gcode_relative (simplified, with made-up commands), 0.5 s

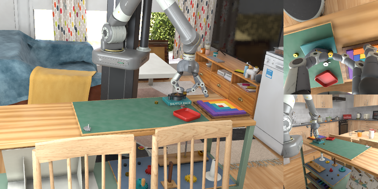R 267 513 907, 1 0 -100, -31 95 0, 10, tips 0 -19 158, 30 106 171, 0 15 161, -30 106 171. Base. Camera 1933 750 1494, -90 -26 -35, -29 95 6

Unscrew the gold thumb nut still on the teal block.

G91 G1 X-0.8 Y-1.1 Z0.0 A-0.2 B0.5 C58.8 S0.0
